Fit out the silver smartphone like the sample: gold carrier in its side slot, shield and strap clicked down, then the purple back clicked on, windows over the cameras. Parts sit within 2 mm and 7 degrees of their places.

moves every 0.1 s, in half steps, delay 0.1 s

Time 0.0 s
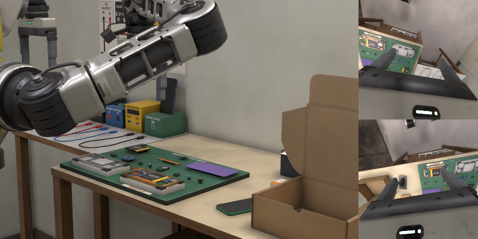C513 R479566589500600500425500567110e510522525 L405556657500600500425500566110e337508633

hold
R502500478
R503500441
R506500408
R507500390
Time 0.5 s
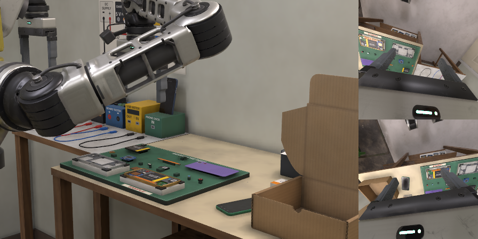C513 R480566578500600500425500567110e513523515 L405556657500600500425500566110e337508633

R506498392
R505500404e505516410
R503500435
R501500471
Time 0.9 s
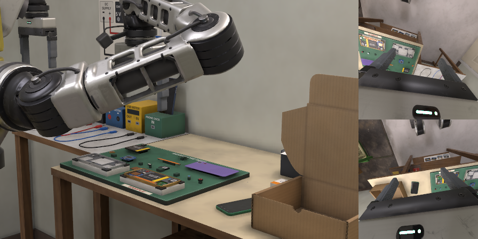C513 R481566558500600501426500567110e514527496 L405556657500600500425500566110e337508633

hold
hold
hold
B501500496
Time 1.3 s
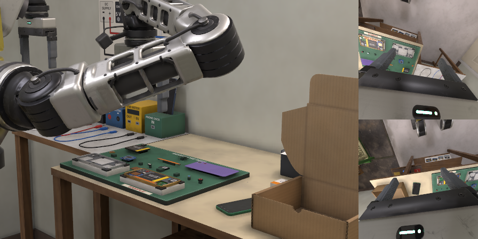C513 R481566558500600500425500567110e514527496 L405556657500600500425500566110e337508633

B504500487
B508500473
R502500499 B511500460
L504500499 B514499449
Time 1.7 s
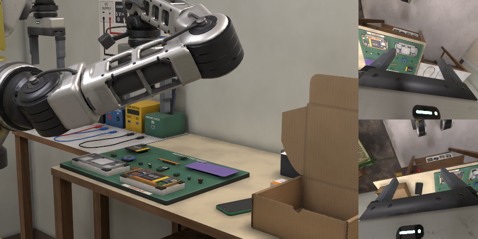C513 R484566553500600500431500572110e513527489 L417556658500600500430500572110e347508639

B517499440
B520499433
B521499428
B521498426
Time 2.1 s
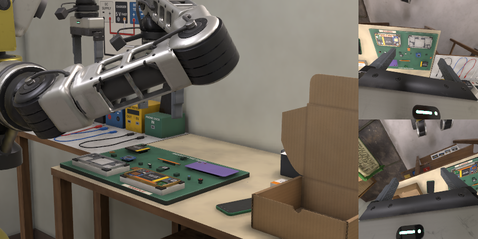C513 R493565541500600500446500584110e508527472 L447556657500600500446500584110e376508652

R501500498 B521498426
B520499429
B518499435
B516499443
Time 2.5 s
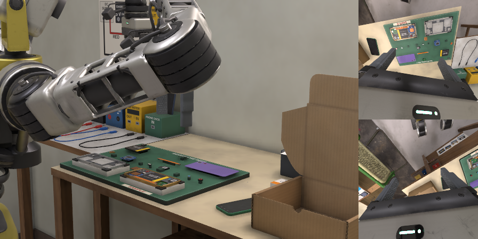C513 R499566525500600500466500594110e499527455 L479557649500600500465500594110e408508660

B514499453
B510500464
R499500502 B506500477
L498500501 B503500490
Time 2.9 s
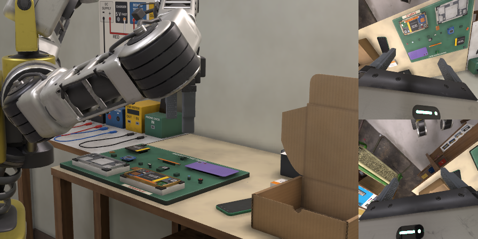C513 R500566517500600500477500597110e493527447 L495556641500600500476500597110e426508661

R499500502 L497500503
hold
hold
hold
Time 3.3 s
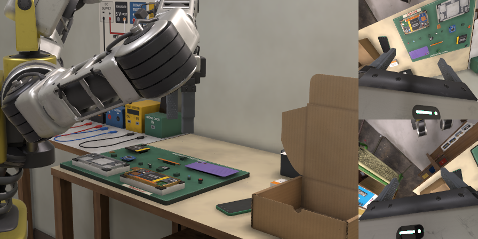C513 R500566517500600500477500597110e493527447 L495556642500600500477500597110e426508661

L501500498
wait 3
L499500502
L497500505502498501500
L494498513502496499500
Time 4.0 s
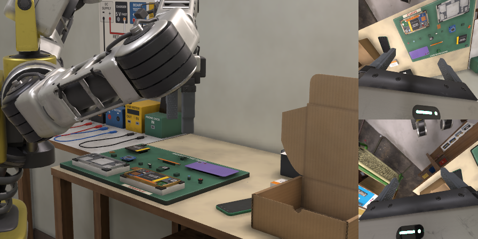C513 R500566517500600500477500597110e493527447 L495556642500600501476499597110e426508661

L491496518504494499500e486496498
L487494525504494499500e482492497
L483494531507492498500e476494498
L480494536509490498500e471496499
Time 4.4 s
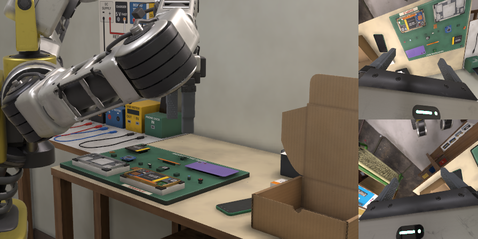C513 R500566517500600500477500597110e493527447 L493555647501600504471496596110e422507661

L475494541509488498500e469496498
L469492546509484498500e463496498
L466492551509484498500e461498500
L461494554509484498500e457500499
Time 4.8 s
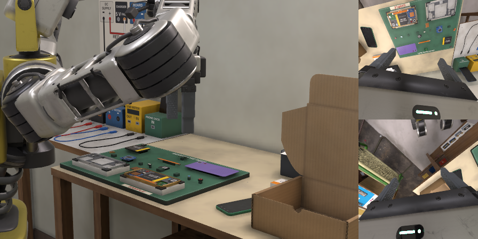C513 R500566517500600500477500597110e493527447 L486554657502599511461491592110e414506661

L456496555509482498500e453502498
L450498555509480498500e451506497
L446502556507480498500e449510497
L442506555504480499500e447514498
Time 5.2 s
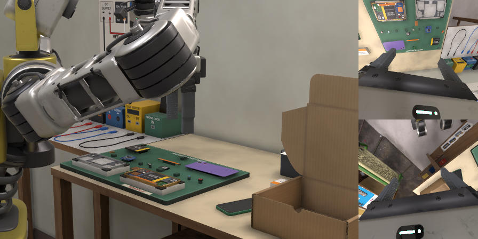C513 R500566517500600500477500597110e493527447 L476554669502599517448487584110e403508661

L440510552504478499500e449518499
L439514548504478499500e449522499
L436520545502480499500e449526499
L437526541500482500500e449530499
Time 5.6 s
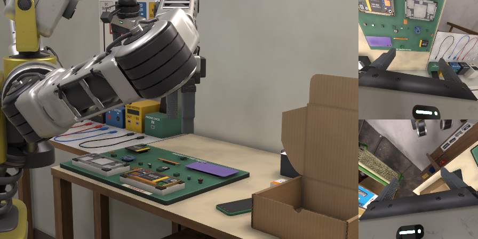C513 R500566517500600500477500597110e493527447 L462557680501598519435486575110e391513661

L439534535498482499500e452534500
L443540528496484499500e456540501
L449544521496486499500e460544502
L454548517496486501500e466546503
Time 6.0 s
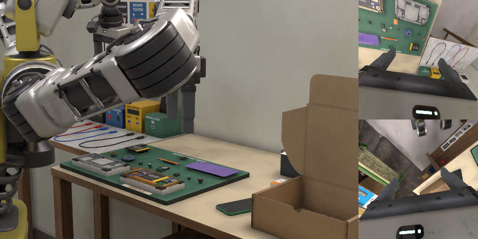C513 R500566517500600500477500597110e493527447 L450565687500599516426489567110e381522661

L461550512494488500500e472548505
L467554506492492500500e476552506
L475556501492494500500e481554507
L482554497492496500500e484550506
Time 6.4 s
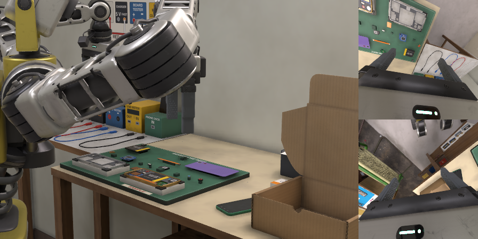C513 R500566517500600500477500597110e493527447 L442577689499599511422493562110e375533662

L488554493494498500500e488548505
L494552490494500500500e494548507
L499550487494502500500e498550508
L504546485494502500500e504548509
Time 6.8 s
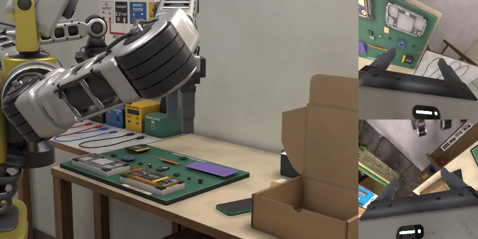C513 R500566517500600500477500597110e493527447 L441589687499600505422496562110e373544663

L509542484494504500500e502540507
L513538483494506498500e506538508
L515536481496506499500e508536508
Re500498500 L515532483498506499500e511532507
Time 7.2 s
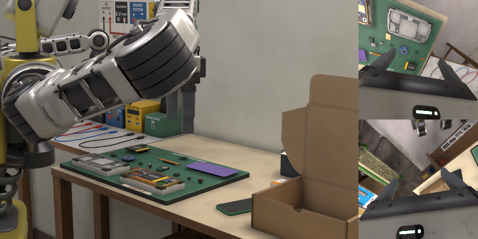C513 R500566517500600500477500597110e493527447 L443597683500600501424499565110e374553665

L515528483498506501500e512528507
L517522484498506499500e513526506
L514520485498506499500e511526505
L514516487498506499500e511520505
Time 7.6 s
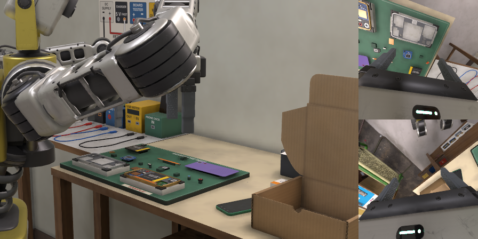C513 R500566517500600500477500597110e493527447 L447603679500600500427500568110e377558666

L511514489500506500500e509516505
L513510491e505508503
L510508492500504500500e507510504
L508506494e505506503
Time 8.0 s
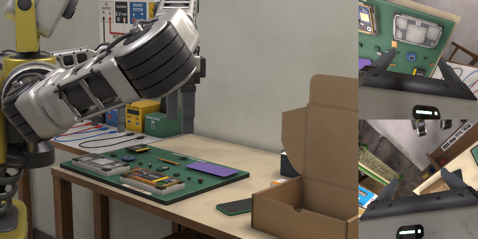C513 R500566517500600500477500597110e493527447 L449605677500600500430500571110e379561667

L505504497e504508501
Le500502500
L500500500
hold
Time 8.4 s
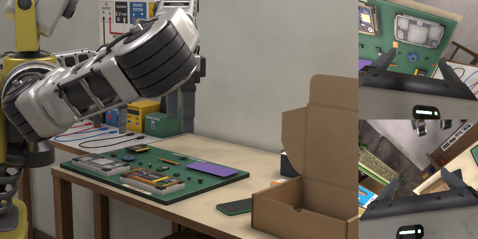C513 R500566517500600500477500597110e493527447 L450606677500600500430500571110e379562667

hold
L501500502501500498460
L510502517
L519506536500502500500
L531516560
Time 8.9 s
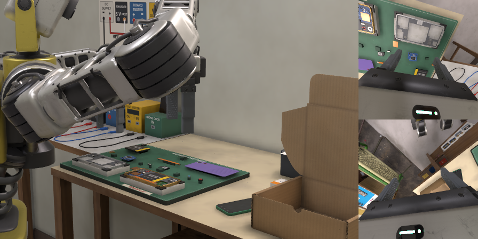C513 R500566517500600500477500597110e493527447 L451606679500600500430500571070e381561668

L540526581
L545534589
L545538589
L543550586
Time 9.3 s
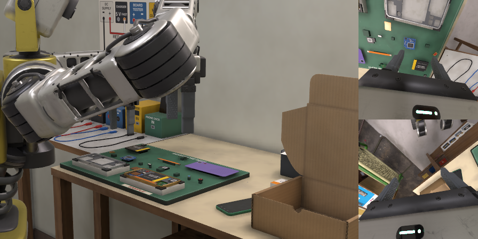C513 R500566517500600500477500597110e493527447 L460612696500600499431500572070e394556674

L539556577502502501500
L525548552
L512534526
L504520509
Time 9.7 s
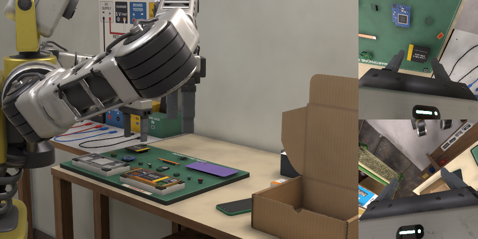C513 R501566517500600500477500597110e493527447 L467623710499600500431500573070e405554677

L503512503
hold
hold
hold
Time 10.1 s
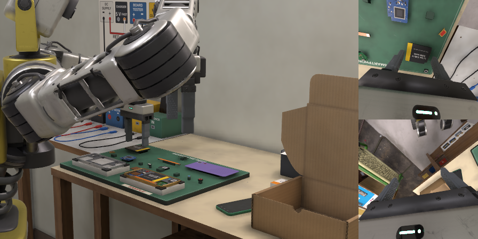C513 R500566517500600500477500597110e493527447 L468625711499600500431500573070e406554677

hold
hold
L501510502
L503520503501502498500
L502520501
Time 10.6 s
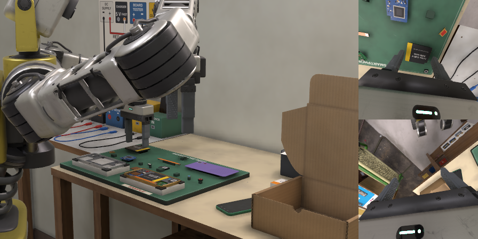C513 R500566517500600500477500597110e493527447 L468627711500600500432500573070e407554677

L500512500
L500508500
L502506501
hold
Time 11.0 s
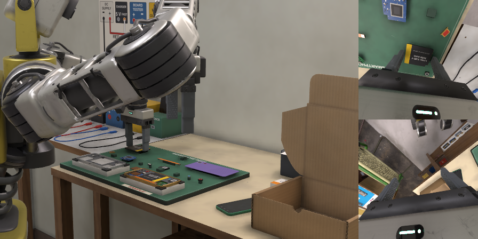C513 R500566517500600500477500597110e493527447 L468629711500600500432500573070e407554677

hold
L500500500500500500494
hold
hold
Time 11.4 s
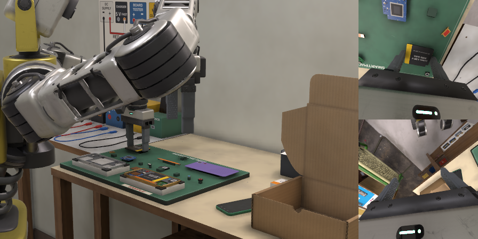C513 R500566517500600500477500597110e493527447 L468629711500600500432500573064e408554677

hold
L500500500499500502497
hold
L500500500500500500497
L498500499500500500497
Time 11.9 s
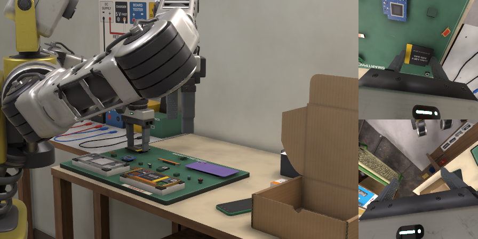C513 R500566517500600500477500597110e493527447 L468629711500600500432500573063e408554677

hold
L500500500
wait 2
L500492500
L499482498
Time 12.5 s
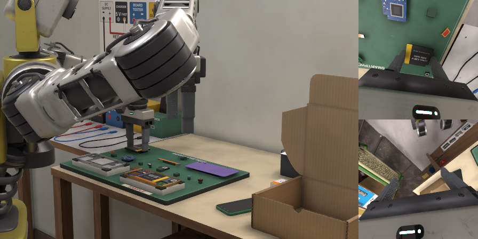C513 R500566517500600500477500597110e493527447 L468629711500600500432500573063e408554677

L489468478
L477460454499498498500
L460464425
L447472403500498500500e414524473
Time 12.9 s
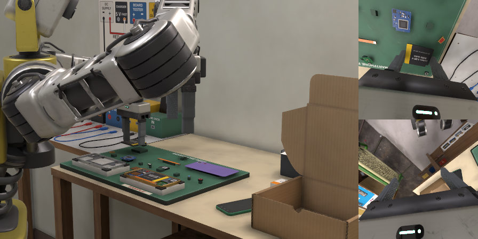C513 R500566517500600500477500597110e493527447 L463621702501600500431501573063e397555675

L442484391499498502500e414532466
L445496390e423526465
L446508394498498501500e433518463
L449518404498496501500
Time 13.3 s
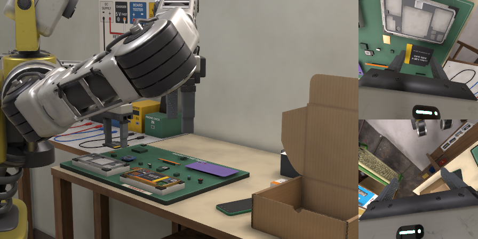C513 R500566517500600500477500597110e493527447 L451620679500600500430500572063e379561667

L465520430
L479520461
L492514483
L496510493
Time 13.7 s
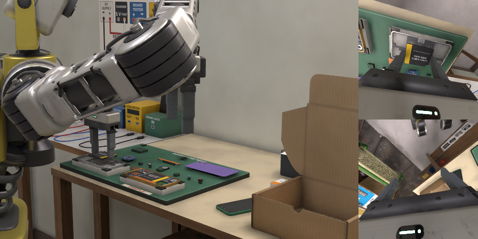C513 R500566517500600500477500597110e493527447 L445624669500600500429500571063e374562664

L499506498
hold
hold
hold
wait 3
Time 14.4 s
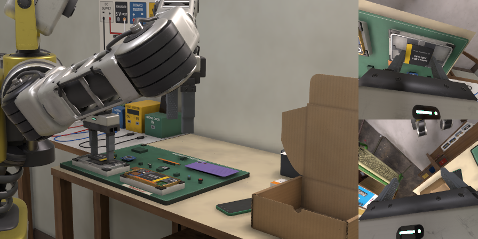C513 R500566517500600500477500597110e493527447 L445624668500600499429500571063e374562664

L501504502
L503508503
L501508502
hold
L500504500
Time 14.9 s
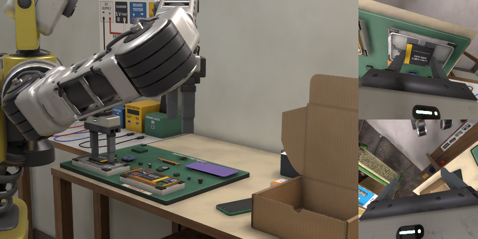C513 R500566517500600500477500597110e493527447 L446626669500600499429500571063e374561664

L500504500
L500504500
hold
hold
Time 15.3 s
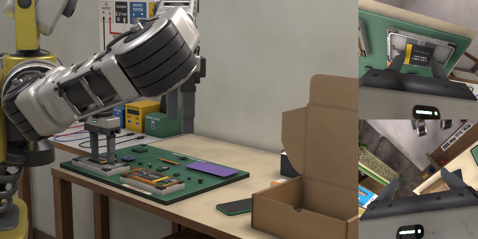C513 R500566517500600500477500597110e493527447 L446626669500600499429500571063e374561664

L500500500500500500505
hold
hold
hold
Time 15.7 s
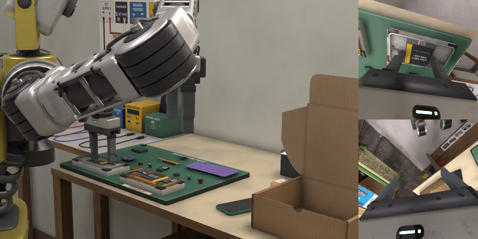C513 R500566517500600500477500597110e493527447 L445626669500600500429500571068e374561664

L500492500
L503484503
L518480517500498500500
L534480534500498500478
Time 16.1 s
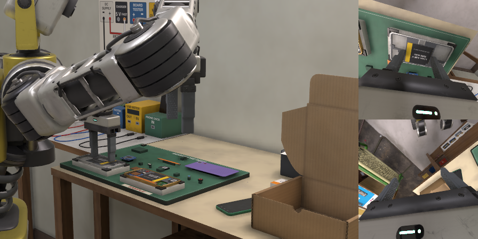C513 R500566517500600500477500597110e493527447 L446624669500600499429500571068e376561665

L542486542500496500500e545498526
L544494543
L544500543500496500500
L544506543502496501500
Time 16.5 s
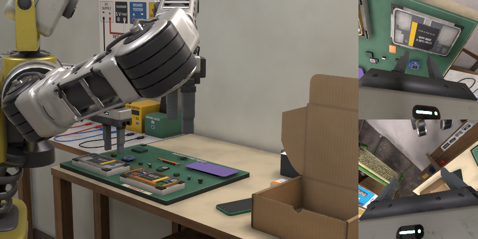C513 R500566517500600500477500597110e493527447 L456622678500600499428500569046e386559671

L534512534502496501500
L522512525
L513510514501498498500
L507508506
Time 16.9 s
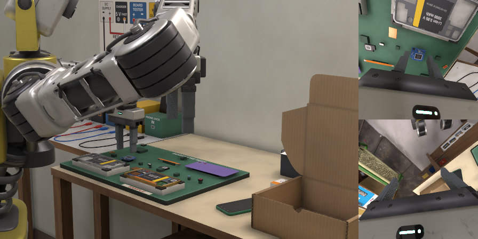C513 R500566517500600500477500597110e493527447 L462624685500600500426500567046e392557673

hold
hold
hold
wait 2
L500514500
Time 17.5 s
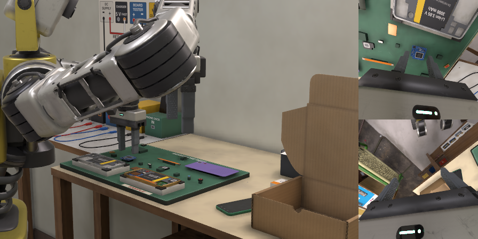C513 R500566517500600500477500597110e493527447 L463625685500600500426500567046e393557674

L500524500500502500500
L500522500
L500514500
L500510500
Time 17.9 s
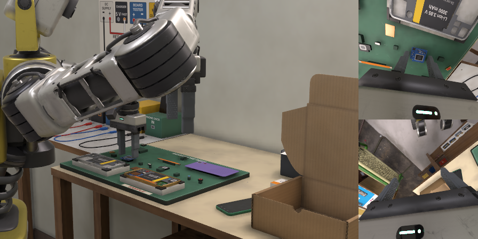C513 R500566517500600500477500597110e493527447 L463629685500600500426500567046e394557674

L500506500
hold
hold
L500500500500500500494
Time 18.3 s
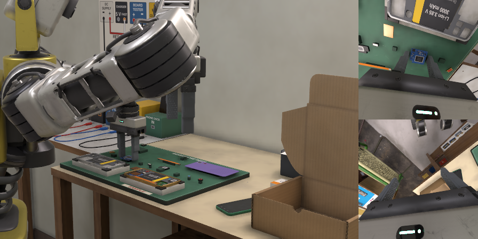C513 R500566517500600500477500597110e493527447 L463630685500600500426500567046e394557674

hold
hold
hold
L500500500500500500495
L500500500500500500497
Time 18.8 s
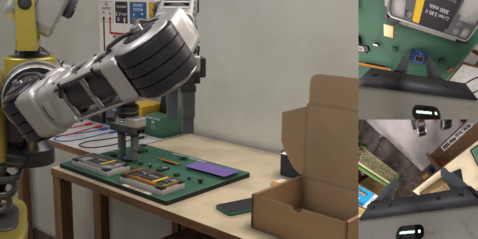C513 R500566517500600500477500597110e493527447 L463630685500600500426500567039e394557674

L500500500500500500497
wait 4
L500494500
L500484500
L500476500
L496472499
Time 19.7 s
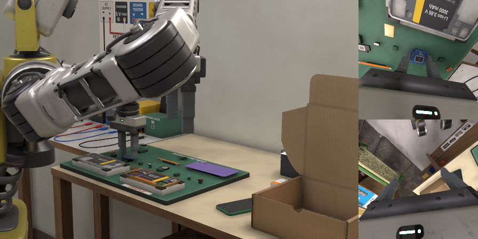C513 R500566517500600500477500597110e493527447 L463628685500600500426500567039e393557674

L473470491
L449470482500502500500e442520476
L426478474500504500500e423526463
L415488471500504500500e416528450
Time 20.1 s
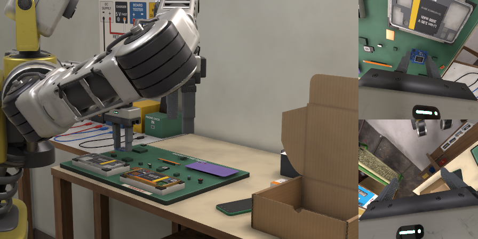C513 R500566517500600500477500597110e493528447 L455621683501600500427500568039e382560669

L409500469500504500500e416518442
L413510470499504502500e423514440
L435514478e445512452
L464514488
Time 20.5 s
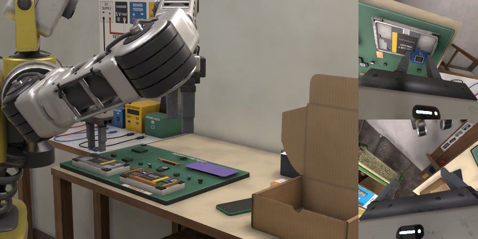C513 R500566517500600500477500597110e493527447 L436622677500600501429500570039e365564657

L483514493
L492510498500502500500
L496504499
hold
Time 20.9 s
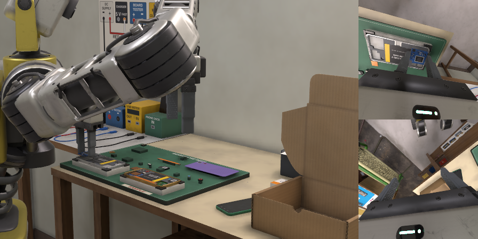C513 R500566517500600500477500597110e493527447 L433624675500600500430500571039e363564655

hold
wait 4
L500504500500498500500
L500508500
L500510500
